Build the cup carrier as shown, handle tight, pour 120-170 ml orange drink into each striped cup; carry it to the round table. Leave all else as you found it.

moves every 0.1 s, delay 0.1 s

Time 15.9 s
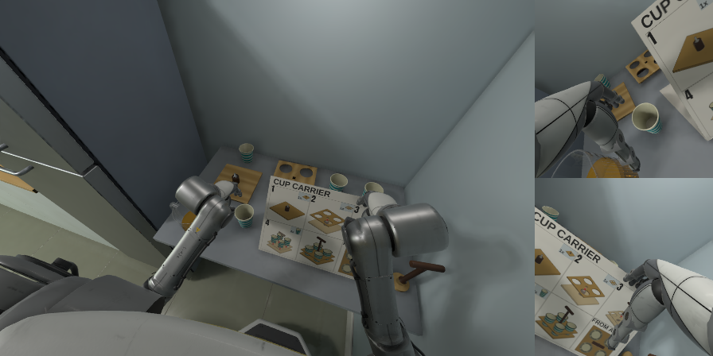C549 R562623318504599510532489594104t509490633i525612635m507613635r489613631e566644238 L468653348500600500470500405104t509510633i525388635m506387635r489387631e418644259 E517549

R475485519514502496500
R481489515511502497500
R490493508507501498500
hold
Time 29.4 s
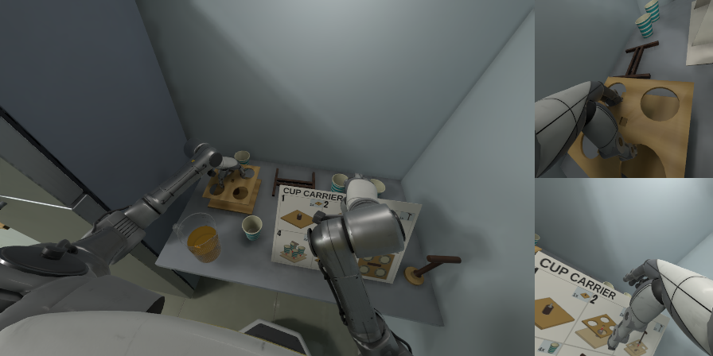C549 R553617326511595528533470589104t509490633i525612635m507613635r489613631e562644240 L462671391494599492418490443066t511493634i526408635m508413635r489453560e404620304 E517549

L501502499497498503500t496482499
L501501499497498503500t495483499i500511500
L501500499497499502500t495483499
Lt495482499
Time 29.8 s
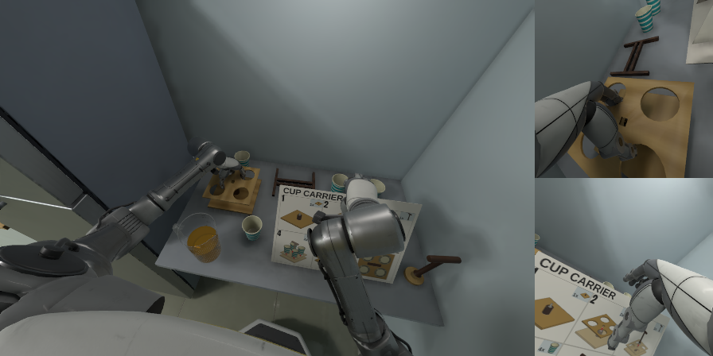C549 R553617326511595528533470589104t509490633i525612635m507613635r489613631e562644239 L462672391490599487420484442066t511493634i527408635m508413635r489453560e406620307 E517549

Lt495482499
Lt495482499
Lt495482499
L501500498t495482499
L504503498t495482499
L505506499t495482499m499502501
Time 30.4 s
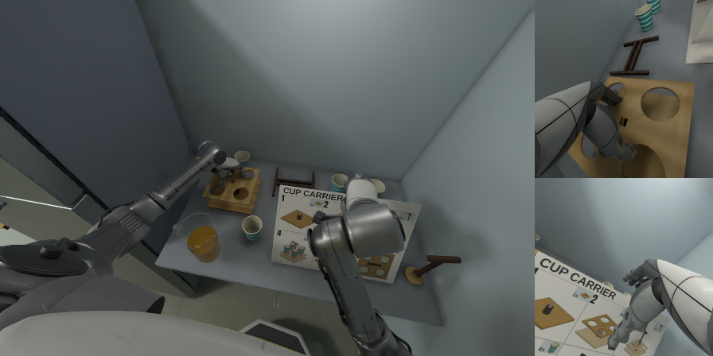C549 R553617326511595528533470589104t509490633i525612635m507613635r489613631e562644239 L462672391490599486420484442066t511493634i527408635m508413635r489453560e406620307 E517549

L503507499t495482499
L501508499t495483499
L501508499t495483499
L501508499t495482499
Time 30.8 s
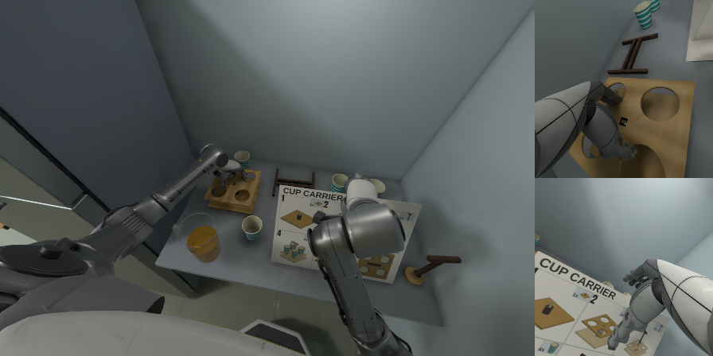C549 R553617326511595528533470589104t509490633i525612635m507613635r489613631e562644239 L463676391490599486420484442067t511493634i527408635m507412636r489453560e408621306 E517549

L501508499t495482499
L500506498t495482499
L500502498t495483498m499503499
Lt495483498
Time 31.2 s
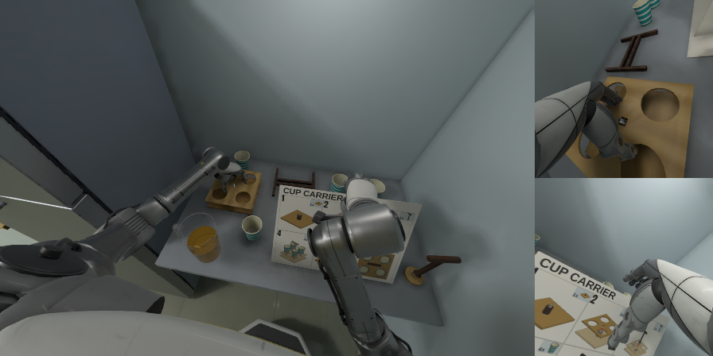C549 R553617326511595528533470589104t509490633i525612635m507613635r489613631e562644239 L463680391490599486420484442066t511493634i527408635m507413636r489453560e409622306 E517549

Lt495483499
Lt494483499m500502500
Lt497491500i500506500m500501500
Lt500499500i500501500m500501500
Lt500501500i500499500m500499500
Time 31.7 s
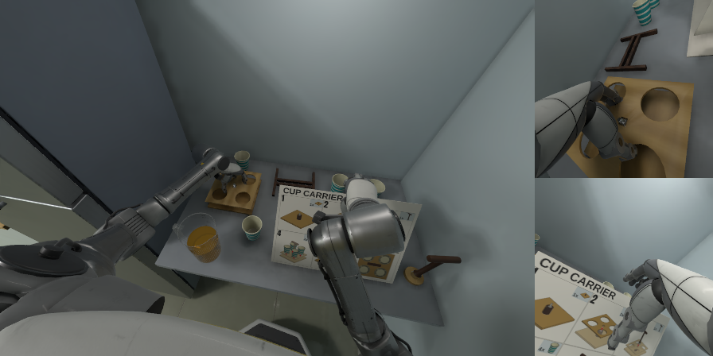C549 R553617326511595528533470589104t509490633i525612635m507613635r489613631e562644239 L463680391490599486420484442068t511494634i527407635m507413635r489453560e409622306 E517549

hold
Lt500501500i500499500m500498500
hold
Lt499504500i500496500m500495500
Lt499506500i499492500m499488500r500502505
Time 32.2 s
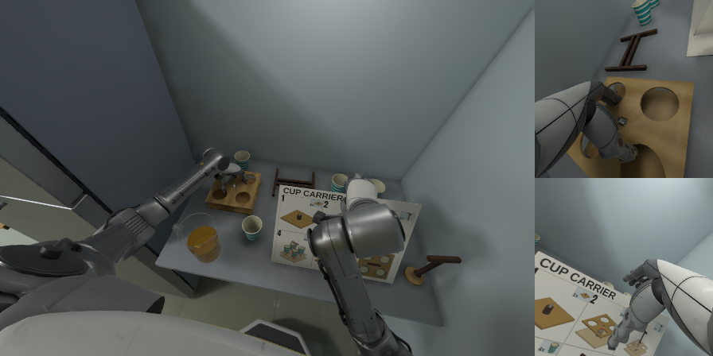C549 R553617326511595528533470589104t509490633i525612635m507613635r489613631e562644239 L463680391490599486420484442071t511496633i527406635m508411635r489453560e409622306 E517549

Lt499508500i499489500m499486500
Lt499508500i499490500m499487500r500501506
Lt499504500i500495500r500501506
Lt500501500i500499500r500501505
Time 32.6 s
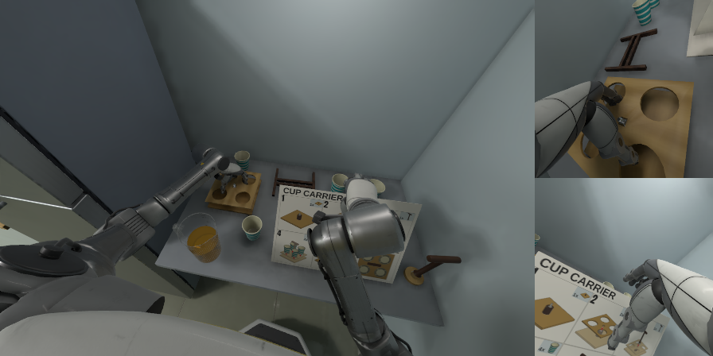C549 R553617326511595528533470589104t509490633i525612635m507613635r489613631e562644240 L463680391490599486420484442092t510504634i526394635m507397635r489455565e409622306 E517549

Lr500501504
Lt500499500
hold
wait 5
L501492499
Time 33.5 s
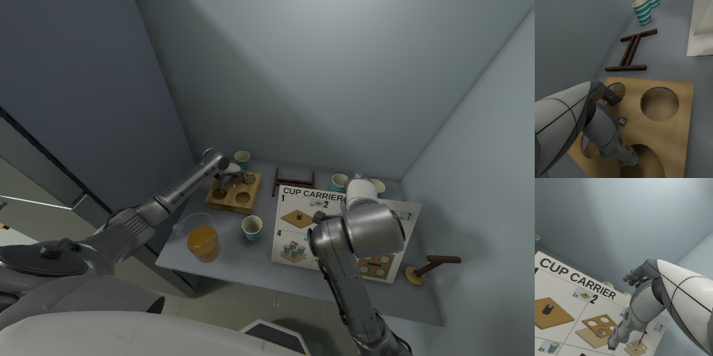C549 R553617326511595528533470589104t509490633i525612635m507613635r489613631e562644240 L463680391490599486420484442094t510504634i526394635m506394635r489456571e409622306 E517549

L501477499
L505466496501499500500
L516465488502498498500
L526468482503498496500
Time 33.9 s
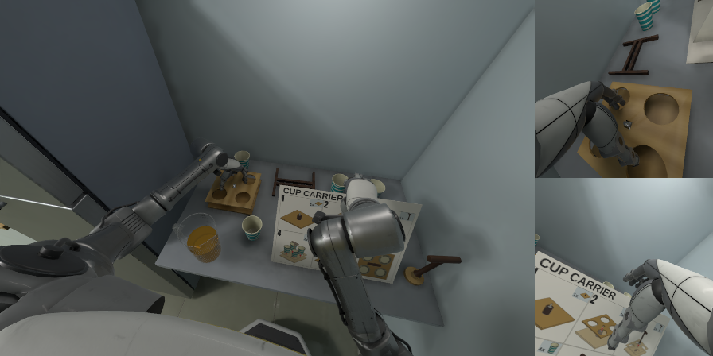C549 R553617326511595528533470589104t509490633i525612635m507613635r489613631e562644239 L465670390491599488421485441095t510505634i526394635m506394635r489456571e406621305 E517549

L532471478504498495500
L535474477504497495500e510513488
L536475476504497495500e514515488
L536474477504497494500
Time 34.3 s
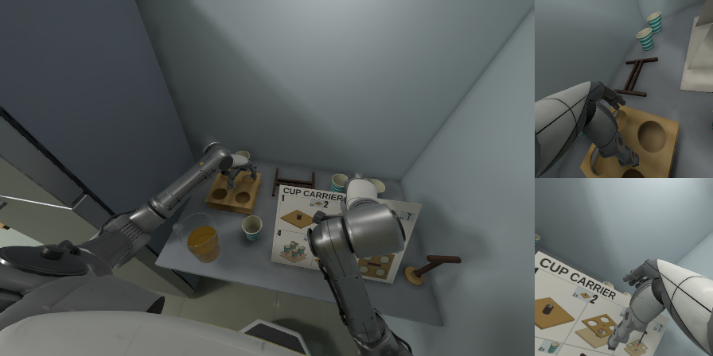C549 R553617326511595528533470589104t509490633i525612635m507613635r489613631e562644240 L476660382497600493422493438095t510505634i526394635m506394635r489456571e408624302 E517549

L536475476504497494500
L536476476504497495500
L536475476504497495500
L532476478504497495500
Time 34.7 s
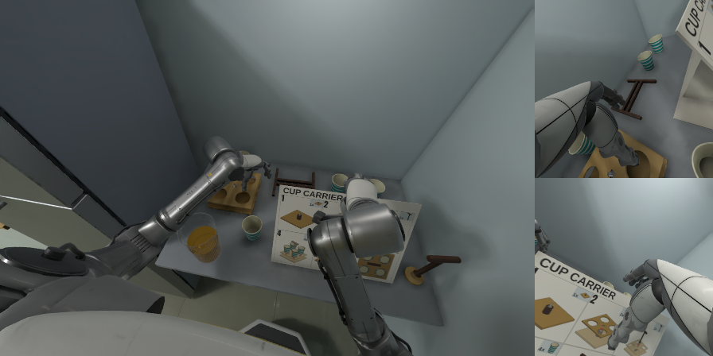C549 R553617326511595528533470589104t509490633i525612635m507613635r489613631e562644240 L492649373506600499425504434095t510505634i526394635m506394635r489456571e414630297 E517549

L527480481503498496500
L519486487502499497500
L510494494
L503498498
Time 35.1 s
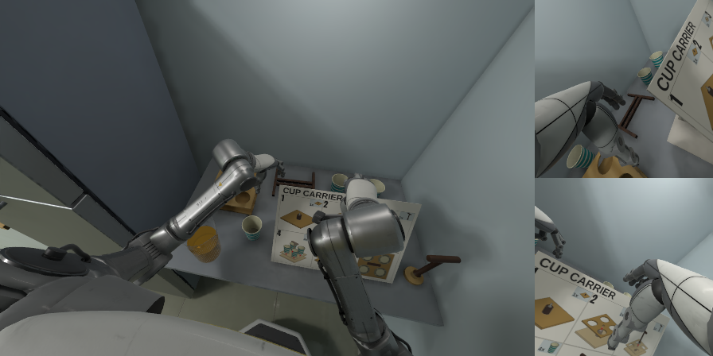C549 R553617326511595528533470589104t509490633i525612635m507613635r489613631e562644240 L503641366511599504428511432095t510505634i526394635m506394635r489456571e420633295 E517549

L500499499
hold
B499502503
B495509515
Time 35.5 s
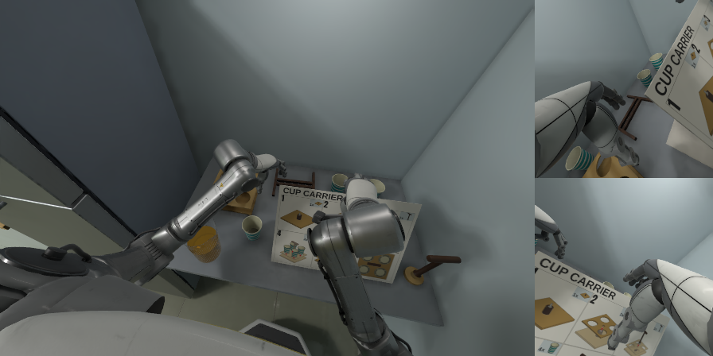C549 R553617326511595528533470589104t509490633i525612635m507613635r489613631e562644240 L504641365512599504428512432095t510505634i526394635m506394635r489456571e421633295 E517549

B490518531
B485527547
B480534558
B477539565
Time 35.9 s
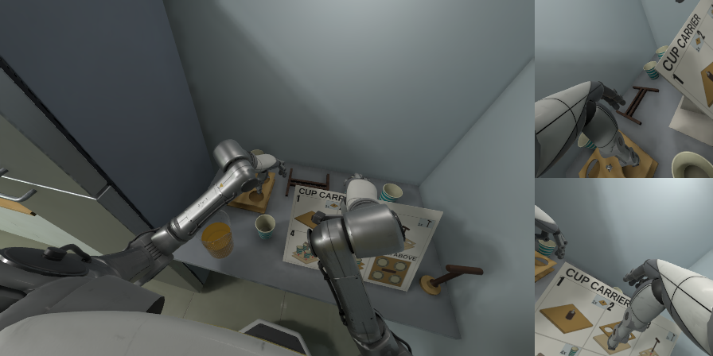C549 R552617326510595528533470589104t509490633i525612635m507613635r489613631e557644240 L503641365511599504428511432095t510504634i526393635m506394635r489456571e414633292 E517549

B477539567
B478537565
B481532557
B485526544
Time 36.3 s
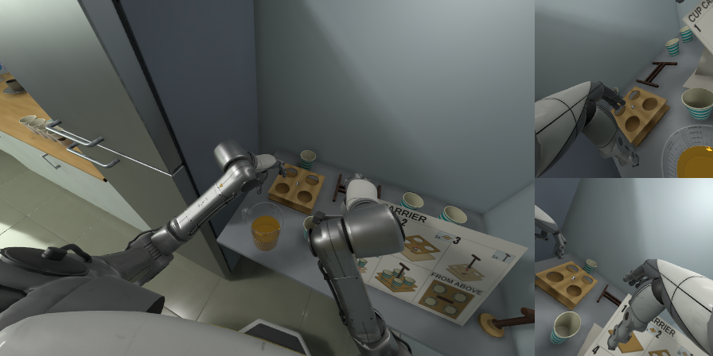C549 R553617326511595528533470589104t509490633i525612635m507613635r489613631e563644239 L504641365512599504428512432095t510504634i526393635m506394635r489456571e422633295 E517549

B491516527
hold
hold
hold
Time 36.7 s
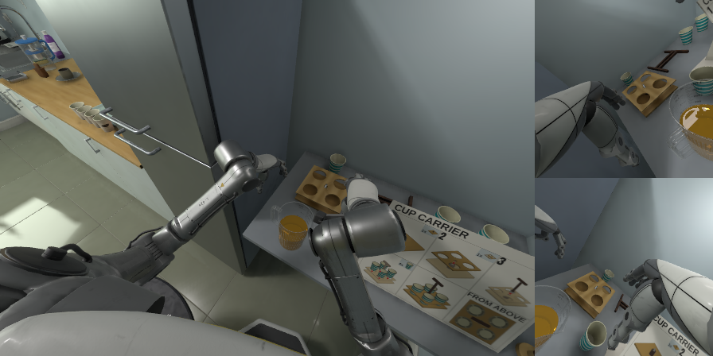C549 R554617326511595528533470589104t509490633i525612635m507613635r489613631e564644240 L505641365512599504428512432095t510505634i526393635m506394635r489456571e423634296 E517549

hold
hold
hold
hold
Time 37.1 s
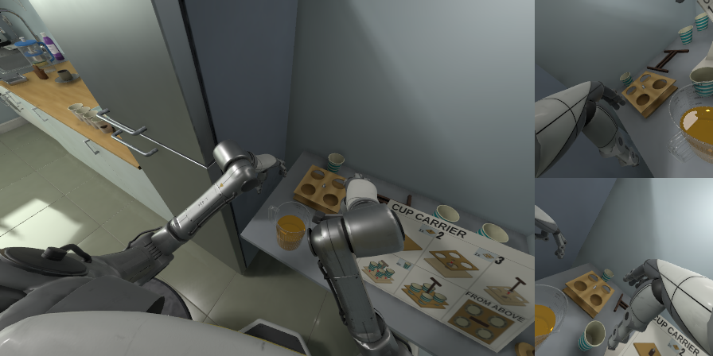C549 R553617326511595528533470589104t509490633i525612635m507613635r489613631e562644240 L504641365512599504428512432095t510505634i526393635m506394635r489456571e421633295 E517549

hold
hold
hold
hold
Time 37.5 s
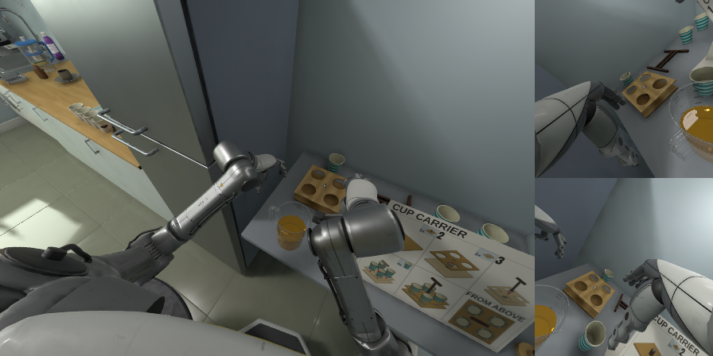C549 R553617326511595528534470589104t509490633i525612635m507613635r489613631e562644240 L504641365512599504428512432095t510505634i526393635m506394635r489456571e421633295 E517549

Rr500496501
Rr499475498
Ri501500500r499439478
Rr500436450
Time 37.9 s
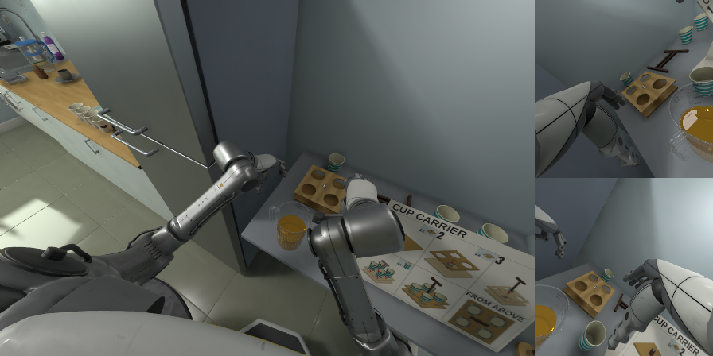C549 R553617326511595528533470589104t509490633i525612635m507613635r488606632e562644240 L504641365512599504428512432095t510505634i526393635m506394635r489456571e421633295 E517549

Rr502459445
Rr502489461
Rr501500485
Rr500500495
